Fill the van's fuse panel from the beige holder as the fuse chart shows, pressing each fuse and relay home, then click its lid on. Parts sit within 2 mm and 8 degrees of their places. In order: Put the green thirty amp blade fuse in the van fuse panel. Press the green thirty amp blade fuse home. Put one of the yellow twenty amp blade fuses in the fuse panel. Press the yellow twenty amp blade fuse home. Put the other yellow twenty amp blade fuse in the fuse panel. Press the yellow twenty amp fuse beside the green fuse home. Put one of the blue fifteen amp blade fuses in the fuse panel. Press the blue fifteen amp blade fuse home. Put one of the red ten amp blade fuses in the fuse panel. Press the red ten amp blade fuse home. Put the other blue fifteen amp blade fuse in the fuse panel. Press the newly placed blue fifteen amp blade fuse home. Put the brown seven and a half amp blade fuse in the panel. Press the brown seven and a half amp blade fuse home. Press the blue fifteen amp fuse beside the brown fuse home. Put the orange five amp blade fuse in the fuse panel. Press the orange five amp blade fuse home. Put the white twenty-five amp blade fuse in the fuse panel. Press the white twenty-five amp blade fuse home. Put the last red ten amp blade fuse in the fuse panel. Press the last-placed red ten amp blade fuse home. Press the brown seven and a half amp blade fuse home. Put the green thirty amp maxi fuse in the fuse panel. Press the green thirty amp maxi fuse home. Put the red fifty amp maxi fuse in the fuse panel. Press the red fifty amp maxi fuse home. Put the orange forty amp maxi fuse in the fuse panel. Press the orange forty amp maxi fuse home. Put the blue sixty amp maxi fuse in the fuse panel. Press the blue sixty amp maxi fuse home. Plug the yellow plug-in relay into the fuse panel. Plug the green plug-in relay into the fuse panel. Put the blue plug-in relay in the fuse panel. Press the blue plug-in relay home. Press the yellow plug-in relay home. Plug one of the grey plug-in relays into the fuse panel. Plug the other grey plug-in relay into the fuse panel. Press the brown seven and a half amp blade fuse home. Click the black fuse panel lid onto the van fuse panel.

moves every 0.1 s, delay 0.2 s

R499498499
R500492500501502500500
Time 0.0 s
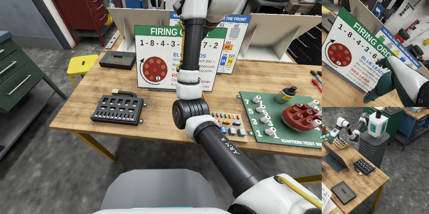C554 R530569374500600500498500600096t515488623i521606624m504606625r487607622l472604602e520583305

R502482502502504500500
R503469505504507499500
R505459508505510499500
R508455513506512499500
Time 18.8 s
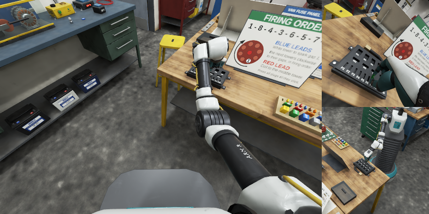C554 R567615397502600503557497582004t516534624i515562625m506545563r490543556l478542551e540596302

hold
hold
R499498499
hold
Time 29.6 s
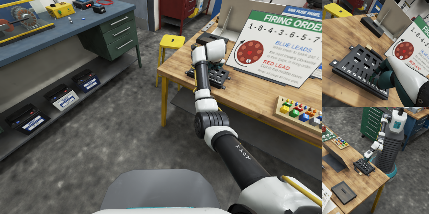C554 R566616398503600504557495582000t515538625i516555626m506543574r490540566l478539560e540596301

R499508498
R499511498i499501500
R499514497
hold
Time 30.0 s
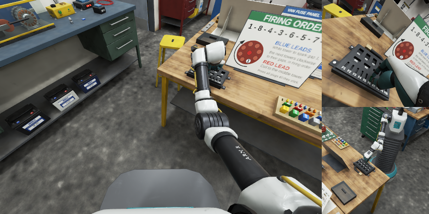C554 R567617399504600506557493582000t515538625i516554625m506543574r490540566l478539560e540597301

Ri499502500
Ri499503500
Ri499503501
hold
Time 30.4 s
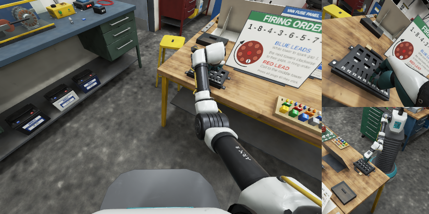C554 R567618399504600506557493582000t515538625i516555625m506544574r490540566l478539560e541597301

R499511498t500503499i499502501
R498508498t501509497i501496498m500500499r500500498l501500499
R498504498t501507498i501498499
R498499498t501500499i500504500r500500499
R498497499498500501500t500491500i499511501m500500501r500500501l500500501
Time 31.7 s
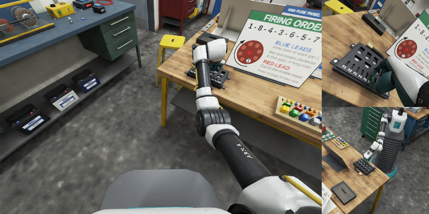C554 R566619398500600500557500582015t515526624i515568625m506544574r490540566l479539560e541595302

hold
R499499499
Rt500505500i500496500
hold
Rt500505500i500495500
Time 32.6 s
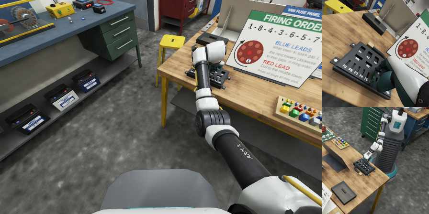C554 R566620398500600500557500582008t515531624i515564626m506544574r490540566l479539560e541595302

Rt501507498i502491497m500500498r500500498l500500498
Ri501492497m500500497r500500497
Rt501510498i501491498m500500497l501500497
Rt501511497i501490497m500500497r500500497
Rt501511497i502489497m500500497l501501498
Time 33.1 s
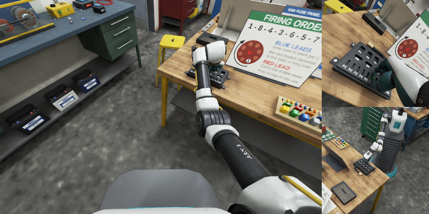C554 R566620398500600500557500582006t515531624i516561625m507544572r490540564l478539558e541595302

Rt501512497i502488496m500500497r500501497l500501498
Rt501513496i502486495m500500497l500501498
hold
R499498499t501515495i502485495m500500497r500501498l500501498
R499497498t502517495i503484495m500500497r500501498
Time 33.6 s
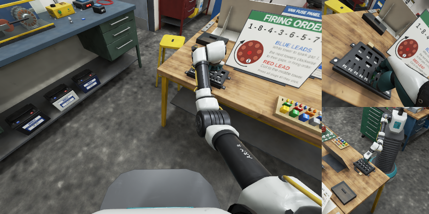C554 R566620398500600500557500582006t515532624i515561625m507544567r490541560l479540554e541595302

R499496499t502518494i503483494m500500497r500501498l500501498
R499496499
Ri503482493m500501498r500501498l500501498
hold
hold
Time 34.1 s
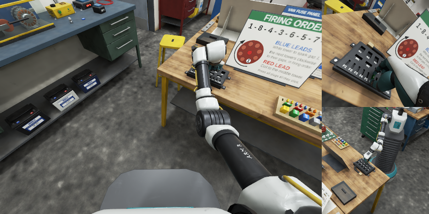C554 R566619398500600500557500582005t515532624i516561626m507545563r490542557l478542551e541595302

R499498499t501509497i501491497
Rt500501500i499500500m500499501r500500501l500500501
R499499499t500498500i499502500
Rt500496500i500504500
Rt500495500i500506500m500500502r500499502l501499502
Ri500505500m500500504r500498504l500499502
Rm500500506r500499504l501498505
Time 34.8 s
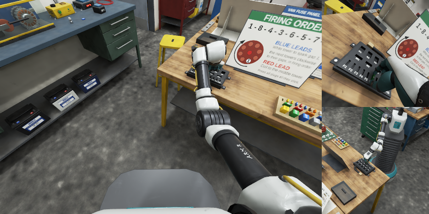C554 R566620398500600500557500582010t515529624i516564626m507544564r490542557l478542552e541595302

Rm499500506r500500504
Rm499500505r499500504l500500503
Ri499500500m500499504r500500502l500500502
Rm500500502r500500502
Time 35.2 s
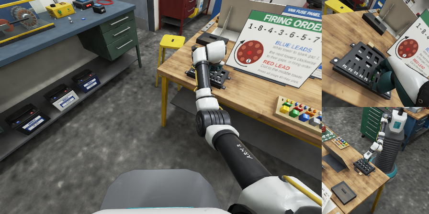C554 R566620398500600500557500582015t515526625i515568626m507544570r490541562l479540556e541595302

Rm500500502r500500502
R499499498l500500501
Ri500499499r500499501
Rl500499501
hold
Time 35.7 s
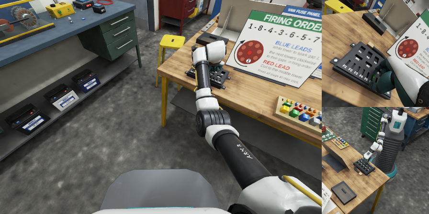C554 R566620398500600500557500582015t515526625i515569626m506543574r490541566l478540559e541595302

hold
R499487499l501500500
R501475498
R512465493i500500501
R525467486
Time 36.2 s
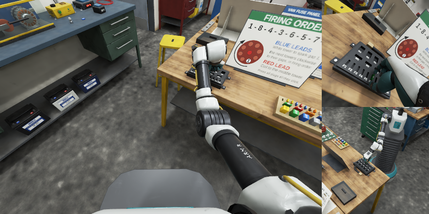C554 R567616398500600500557500582015t515526625i515568625m506543574r490540566l479539559e541594303

R539473480
R546481476
R550487474
R550489473
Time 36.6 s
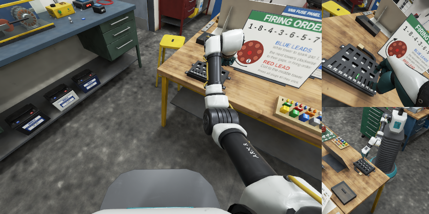C554 R580606391500600500557500582015t515526625i515568626m506543574r490540566l479539559e551594302

R550492473
R551494473
R551495473500501500500
R551496474
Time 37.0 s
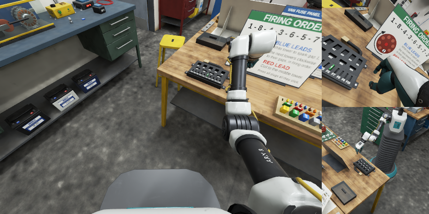C554 R598603382500600500557500582015t515526625i515568626m506543574r490540566l479539559e563596298

R551499473
R551500474
R551501473500501500500
R550502473
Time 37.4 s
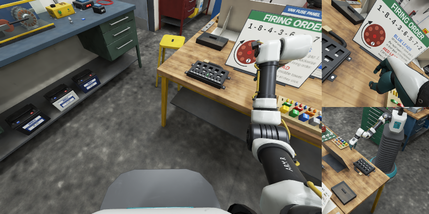C554 R619603372500600500557500582015t515526625i515568626m506543574r490540566l479539559e581596289

R550505473
R549507474
R546508476
R541509478
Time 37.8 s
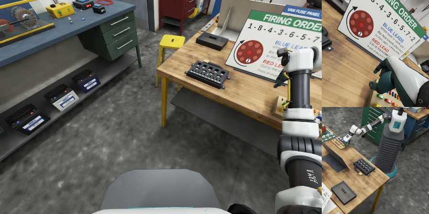C554 R642605361500600500558500582015t515526625i515568626m506543574r490540566l479539559e601591273

R534510482
R526510485
R517510490
R509509493
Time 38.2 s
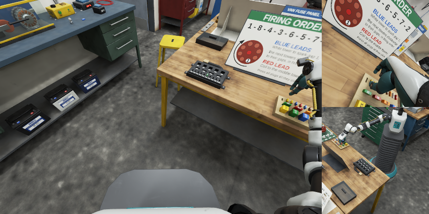C554 R656610354500600500558500582015t515526625i515568626m506543574r490540566l479539559e607587267

R503505496
R500501498
hold
hold
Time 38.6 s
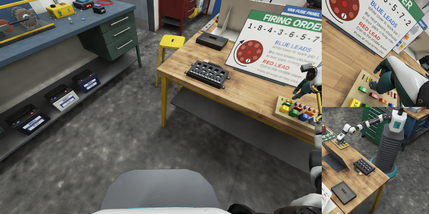C554 R660613352500600500558500582015t515526625i515568626m506543574r490540566l479539559e609587263

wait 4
R498497499
hold
hold
hold
R499506498
R499515498
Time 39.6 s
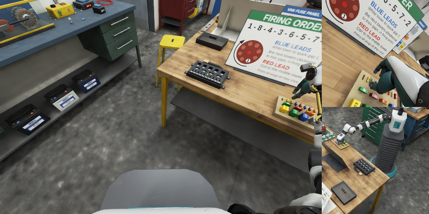C554 R660613352500600500558500581015t515526625i515568626m506543574r490540566l479539559e609587264

R499519498
R499517499
R499512499
R499509499
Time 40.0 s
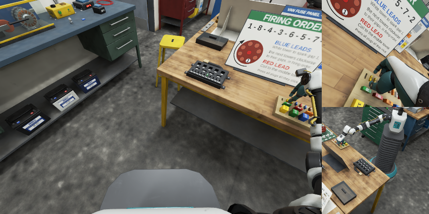C554 R660619352500600500558500582015t515526625i515568626m506543574r490540566l479539559e608588263

hold
hold
hold
Rt500506500i500494500
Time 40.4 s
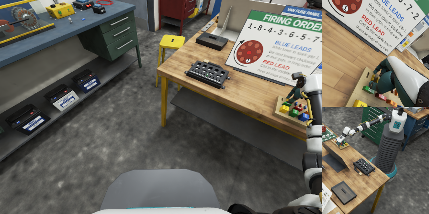C554 R660623352500600500558500581015t515526625i515568626m506543574r490540566l479539559e607590263

hold
Ri500493500
R498499498t500505500i501493500
Rt500500499
Rt500505499i501493498m500500499
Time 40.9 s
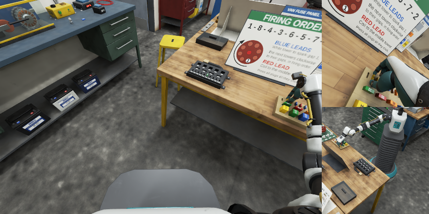C554 R660622352500600500558500581007t515531625i515563626m506543574r490540566l479539559e607590263

Rt501510497i502489496m500500497r500500497l500500498
Rt501514496i502486494
Rm500500497r500500497l501500497
Rm500500497r500500497
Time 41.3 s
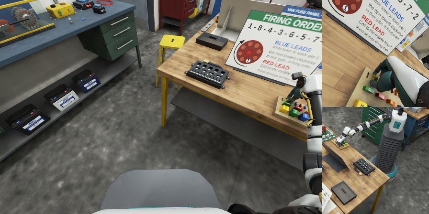C554 R660623352500600500558500581006t515532624i516561626m506544573r490540564l479539558e607590262

Ri502487496m500500497r500500497l501501498
Rm500500497r500500497l500500498
hold
R499498499m500500497r500500497l500500498
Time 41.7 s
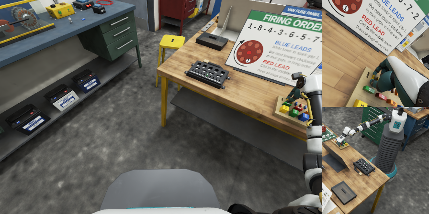C554 R660623352500600500558500581005t515532624i515561625m506544569r490540561l479540555e607590262

R499496499
R499494499m500500497r500501498l500501498
R499492498
R499490498m500501497r499501499l500501499
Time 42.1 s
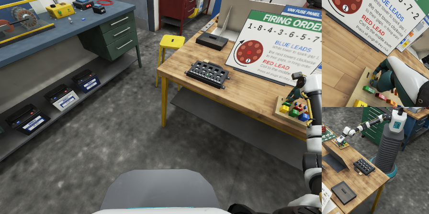C554 R660622352500600500558500581005t515532624i515561625m506544566r491540558l479540553e607590263

R499489499
R499487499
R499483499r500501499l500501499
R497479499
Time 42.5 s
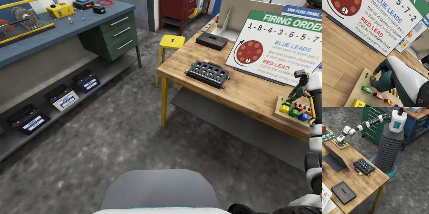C554 R660619352500600500558500582006t515532624i515561625m506545563r490541557l478541552e608589263

R489476503
R479477508t502512496r500502499
R466482514
R456487519
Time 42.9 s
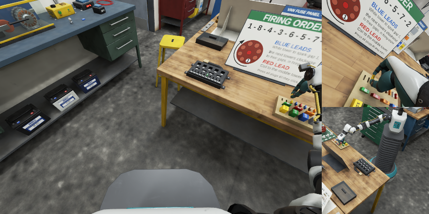C554 R657612353500600500558500581006t515532624i515561625m506545563r490542556l478542551e608587264

R450492521
R448492522
R448493522501500500500
R449493522501499499500
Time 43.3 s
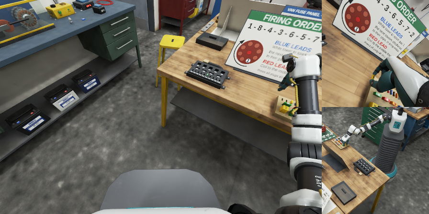C554 R638607362500600500558500581006t516532624i515561625m506545563r490543556l478542551e599594274

R449493522
R448493522
R448493522501500500500
R449494521
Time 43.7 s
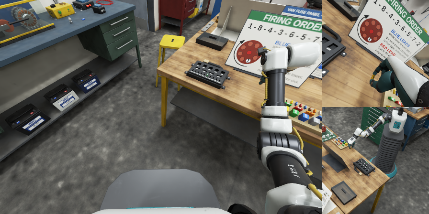C554 R620605370501600501557498582006t516532624i515561625m506545563r490543556l478542551e587598282

R449494521501499499500
R450496521
R454498520
R458501518
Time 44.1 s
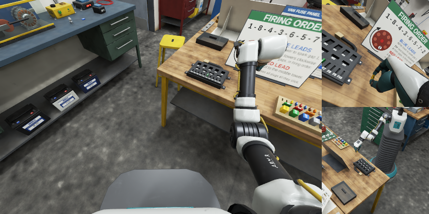C554 R600604379502600502557497582006t516532624i515561625m506545563r490543556l478542551e570600292

R467505514
R474510510
R485512505501500500500
R492511502
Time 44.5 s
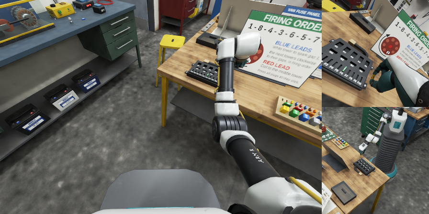C554 R585605386502600502557497582006t516532624i515561625m506545563r490543556l478542551e555599298

R497507500
hold
hold
hold
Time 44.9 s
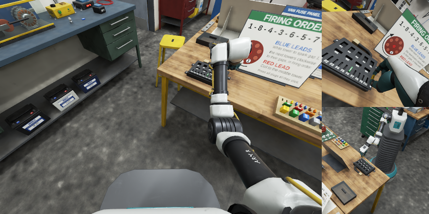C554 R582610387502600503557497582006t516532624i515561625m506545563r490543556l478542551e552601297

R500504499t501516495i503485495
R500511499t501523491i504478491
R500514499i504477491
R499512499t502524491i504477490
R499509499i504476490
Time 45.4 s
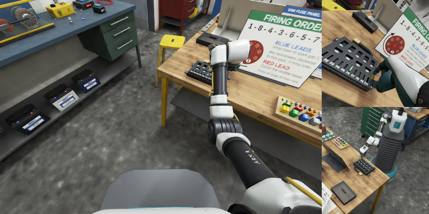C554 R582612387502600503557497582005t515532624i516561625m506545563r490543556l478542551e552602296

R499506498
R499502499t508522492
hold
R499498499
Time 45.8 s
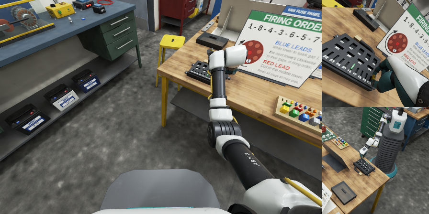C554 R582617387502600503557497582005t512533624i515561625m506545563r490543556l478542551e552604295

hold
Rt501524491i504477491
R499499499t502529488i505473488
R499500499t502530487i506472487
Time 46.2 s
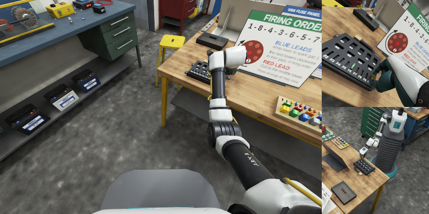C554 R582617387502600503557497582005t517532624i516560625m506545563r490543556l478542551e552604295

R499501499i506471486
R499502499
hold
R499501499
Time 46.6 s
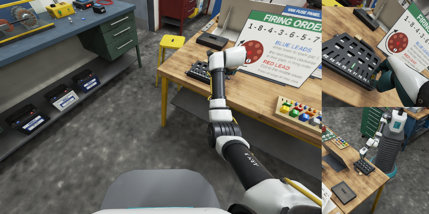C554 R582618387502600503557496582005t517533624i515561625m506545563r490543556l478542551e552604294

hold
hold
hold
R499501499t504537481i507464480
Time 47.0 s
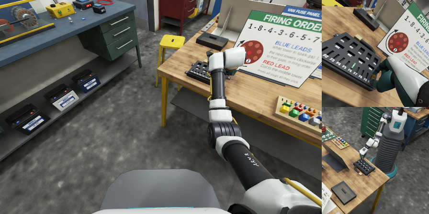C554 R582618388502600503557496582005t516533624i515560625m506545563r490543556l478542551e552604295

R500502498t505538480i508463479
R500503498
R499503498t505538480i508462478
hold
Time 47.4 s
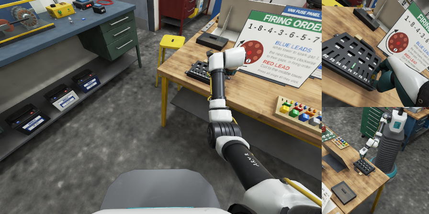C554 R582619388502600503557496582004t516534624i516561625m506545563r490543556l478542551e552604294

hold
R499504498
R499505498
R499506498
